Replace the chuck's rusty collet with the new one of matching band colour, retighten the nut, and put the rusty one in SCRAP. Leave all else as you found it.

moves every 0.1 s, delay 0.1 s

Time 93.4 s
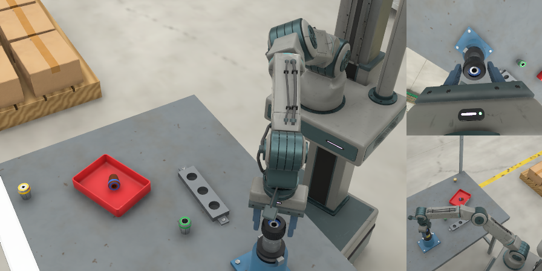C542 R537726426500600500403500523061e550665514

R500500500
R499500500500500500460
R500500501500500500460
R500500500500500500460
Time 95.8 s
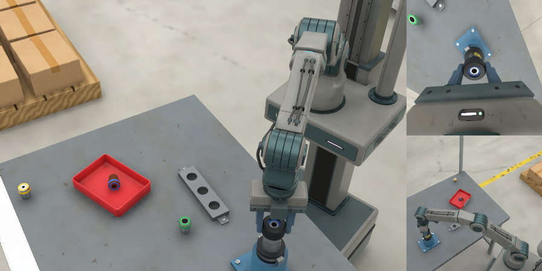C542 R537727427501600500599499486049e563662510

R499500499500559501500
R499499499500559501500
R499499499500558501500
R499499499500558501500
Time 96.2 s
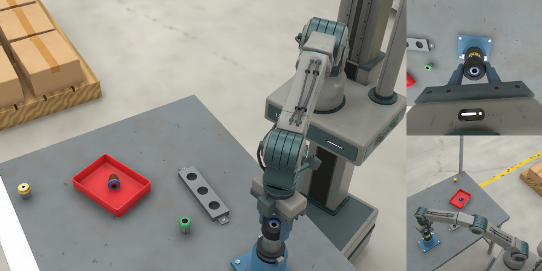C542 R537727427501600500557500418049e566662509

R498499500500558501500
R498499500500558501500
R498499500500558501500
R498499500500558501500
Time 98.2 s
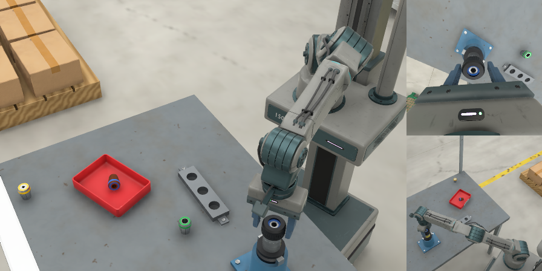C542 R537727427500600500409500541061e579666504

R500500500500493500500
R500501500500484500500
R500501500500469500500
R500500501501454500500
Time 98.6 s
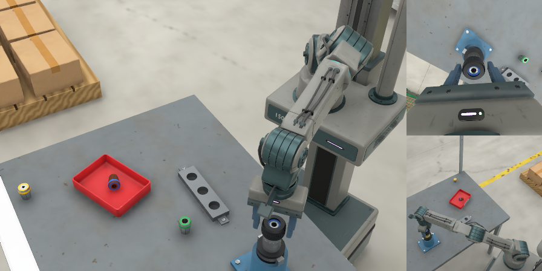C542 R537727427500600500404500527061e578665504

R499500500500445500500
R500500500500442500500
R500500500500442500500
R501499500500442500500
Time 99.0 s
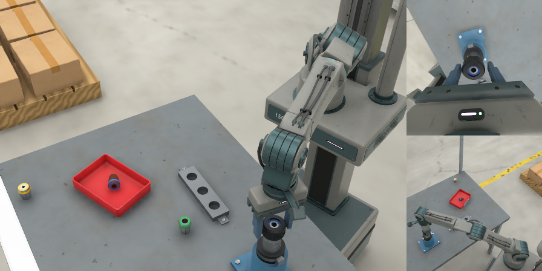C542 R537727427500600500412500453061e575664505

R500500500500442500500
R500500501500442500500
R500500500501442500500
R500499500501442500500
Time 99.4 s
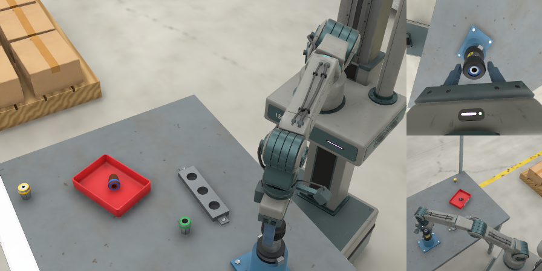C542 R537727427500600500474500404061e572662507

R500500500500442500500
R500500501500442499500
R500500501500442499500
R500500500500442500500
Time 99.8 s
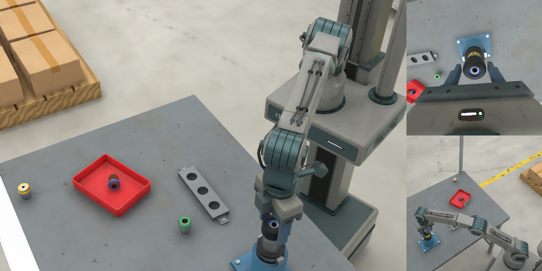C542 R537727427500600500552500415061e568662509

R500500500500442500500
R500500500500442500500
R500500500501442500500
R500500500500442500500
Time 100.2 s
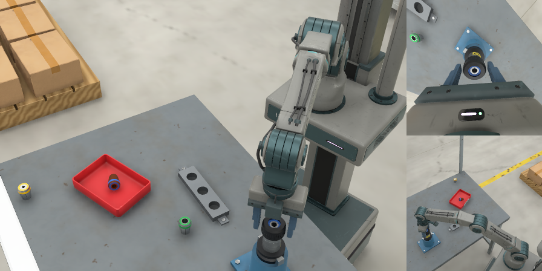C542 R537727427500600500598500480061e565662510

R500500500500442500500
R499500500500442500500
R500500500500442500500
R500500500500442500500
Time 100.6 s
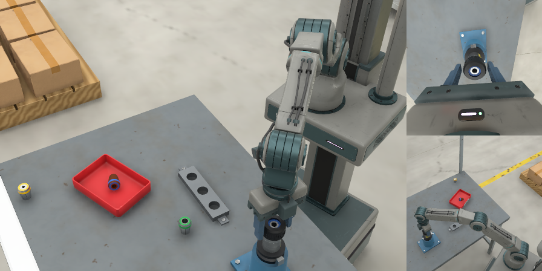C542 R537727427500600500582500558061e561662511

R500500501500442500500
R500500500500442500500
R500500500500442500500
R500500500500442500500
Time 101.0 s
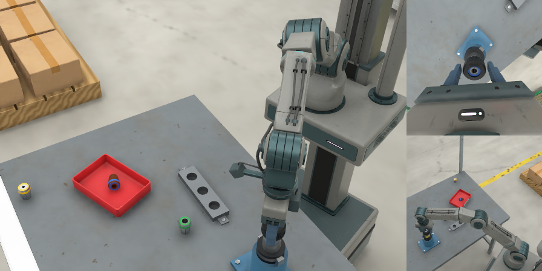C542 R537727427500600500514500599061e557663512

R500500500500442500500
R500500500500442500500
R500500500500442500500
R500500500500443500500
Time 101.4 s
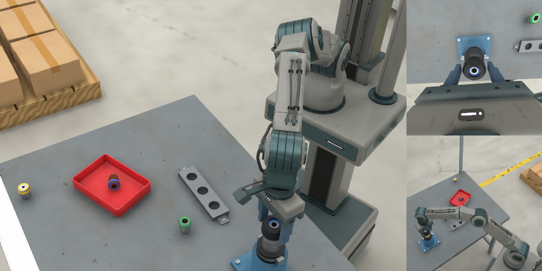C542 R537727427500600500437500578061e553664513

R500500500500451500500
R500500500500463500500
R500500501500478500500
hold
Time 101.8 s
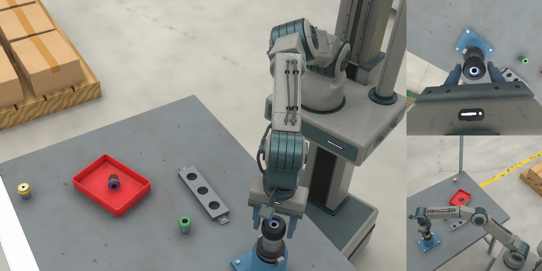C542 R537727426500600500404500526061e551665513

hold
hold
R500500500500500500460
R500500500500500500460
R500500500500500500460
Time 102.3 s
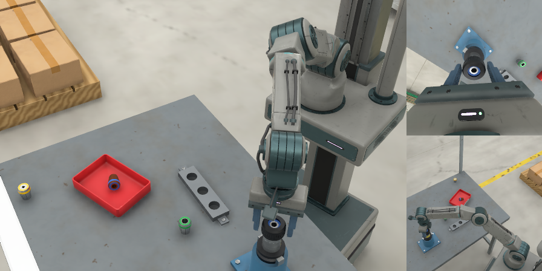C542 R537727427500600500403500523049e550665514

R500500500500500500490
R500500500500503500490
R500500500500510500490
R500501500500523500500
R500501500500540500500
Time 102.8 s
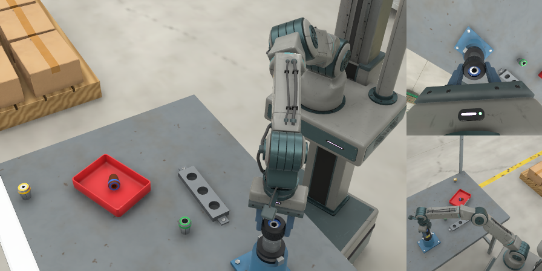C542 R537727427500600500404500528049e550665514

R500501500500553500500
R500500500500558500500
R500500500500559500500
R500500500500560500500
